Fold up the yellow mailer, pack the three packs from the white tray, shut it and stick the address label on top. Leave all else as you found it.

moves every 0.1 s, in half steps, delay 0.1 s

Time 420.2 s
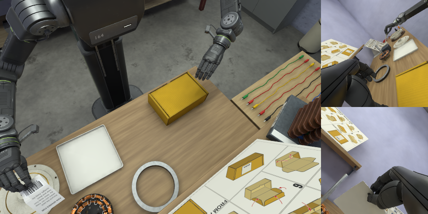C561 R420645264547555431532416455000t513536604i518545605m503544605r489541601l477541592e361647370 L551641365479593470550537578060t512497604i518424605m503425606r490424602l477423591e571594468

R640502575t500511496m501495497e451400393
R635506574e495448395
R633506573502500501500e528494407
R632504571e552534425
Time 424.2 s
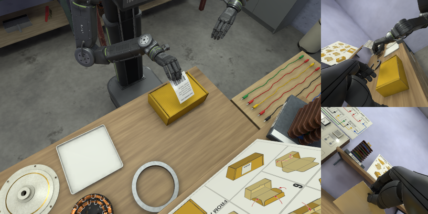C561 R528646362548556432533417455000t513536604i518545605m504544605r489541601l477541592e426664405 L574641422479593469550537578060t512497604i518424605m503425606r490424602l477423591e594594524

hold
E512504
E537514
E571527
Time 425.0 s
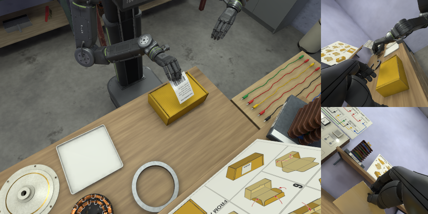C561 R528646362548556432533417455000t513536604i518545605m504544605r489541601l477541592e426664405 L574641422479593469550537578060t512497604i518424605m503425606r490424602l477423591e594594524

E571527
hold
hold
hold
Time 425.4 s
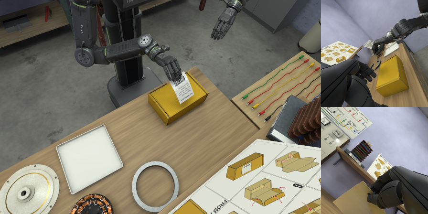C561 R528646362548556432533417455000t513536604i518545605m504544605r489541601l477541592e426664405 L574641422479593469550537578060t512497604i518424605m503425606r490424602l477423591e594594524

hold
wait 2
R499500502497500501500 L495500493501500498500t500498501m500501500r500501500l500501500
R501510507488500510500 L485510456506506494500t500492501i500506500m500506500r500507500l500506501
R505522512476498519500 L473522411511512488500t500487500i500511500m500512500r500512500l500511501
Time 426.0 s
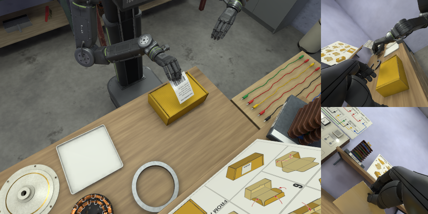C561 R528646362548556432533417455000t513536604i518545605m504544605r489541601l477541592e426664405 L574641422480593470550537578059t512496604i518424605m503425606r490424602l477423591e594594524

R506536510478498520500 L462532376516516483500t500489500i500512500m500512500r500513500l500513500
R504544505 L455536358517518480500t500491500i500511500m500507500r500510500e538486317
R502546501496498507500 L452536355516518479500t500497500i500505500m500506500r500505500l500503500e520482305
R496542503 L452536357516518479500t500497500i500504500r500503500l500501500e501482306
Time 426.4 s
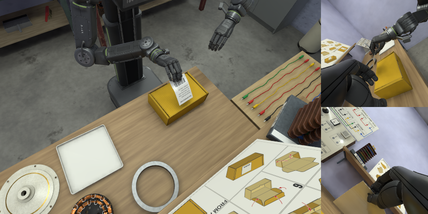C561 R529651363543553427541416464000t513536604i518545605m504544605r489541601l477541592e426664405 L569646405484596478559527576035t513484605i518437605m503437606r490437602l477437592e600593503

R490538510503500504500 L453536358516518479500t500497499i500503499m500503499e481488309
R486536518504500505500 L454536356517518477500t501489498i500507499m500504499e462498308
R483538523504500502500 L453538353517518477500t500499500i500501500m500500499e443506313
R482542525500500500500 L454534360516516479500i500498500m500499500e431512327
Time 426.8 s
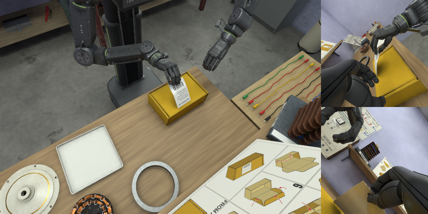C561 R528657364542554427543417463000t513536604i518545605m504544605r489541601l477541592e424664407 L563652383493599489569513572025t513479604i518442605m503441605r490440602l477438592e599591472

R482548522497500496500 L465524400510512485500e442510379
R484550521494500494500 L472514442i500498500
R487546520492500494500 L460516461
R491540518491500495500 L437524457
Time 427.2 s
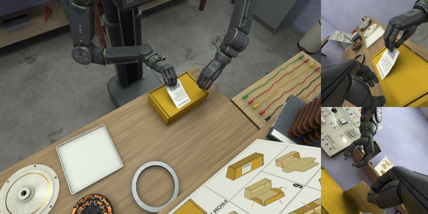C561 R525665367543553427542417464000t513536604i518545605m504544605r489541601l477541592e421665410 L557657364501600497575501566027t512480604i518440605m503440605r490440602l477438592e589593450

R493528512493500496500 L414534445
L405538440
R496506503 L418544450e441522437
L438548467e454526458
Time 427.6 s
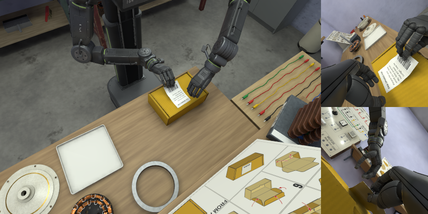C561 R524670369544549425540414467000t513536604i518545605m504544605r489541601l477541592e420665412 L545662357502600497575500566028t512481604i518440605m503440605r490440602l477438592e582596440

L463554485e468530474
L481554497
L493540501
hold
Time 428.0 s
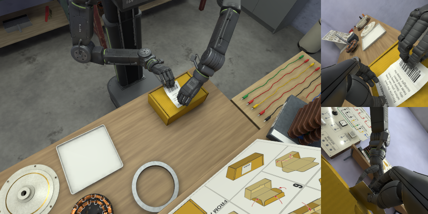C561 R524670369544549425540414467000t513536604i518545605m504544605r489541601l477541592e420665412 L538670352502600497575501566028t512481604i518440605m503440605r490440602l477438592e576600434

L498508504498500499500
hold
hold
hold
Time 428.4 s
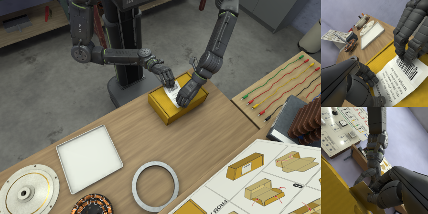C561 R524670369544549425540414467000t513536604i518545605m504544605r489541601l477541592e419665412 L537673352502600496575501566028t512481604i518440605m503440605r490440602l477438592e575602434

hold
Lt500501500
R500500500
hold
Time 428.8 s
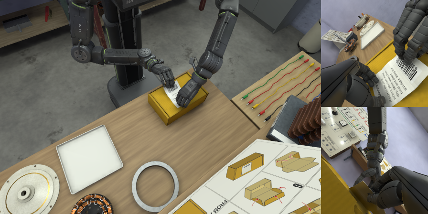C561 R524670369544549425540414467000t513536604i518545605m504544605r489541601l477541592e419665412 L537673352502600496575501566028t512480604i518440605m503440605r490440602l477438592e575602434

Lt501501500
hold
hold
L499502502t501501500
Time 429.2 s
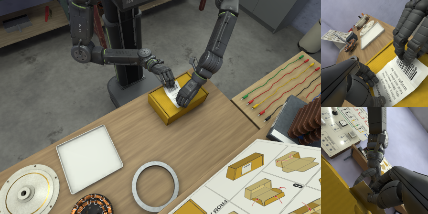C561 R524670369544549425540414467000t513536604i518545605m504544605r489541601l477541592e420665412 L537673352502600496575501566028t513481604i518440605m503440605r490440602l477438592e575602434

L499504502
L499506502
Li500500501
L499508502
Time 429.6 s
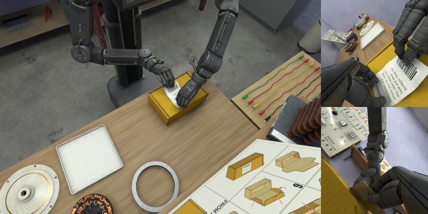C561 R524670369544549425540414467000t513536604i518545605m504544605r489541601l477541592e420665412 L537673352502600496575501566028t513481604i518440605m503440605r490440602l477438592e575602434

Lt500495500i500502500m500501500
Lt501490498i500504499m500502500
Lt501489498m500503500
Lt501492499m500501500
